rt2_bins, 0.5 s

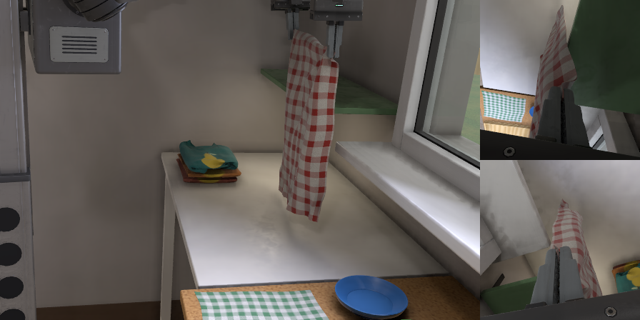R 605 -257 1222, 6 -1 -100, -96 27 -7, 3. L 656 49 1222, 2 -29 -96, 99 -15 7, 2. Base. Camera -91 -1375 1386, 38 87 -32, 93 -37 8

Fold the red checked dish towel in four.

0 128 128 128 128 128 128 251 128 128 128 128 128 128 254 128 128 128
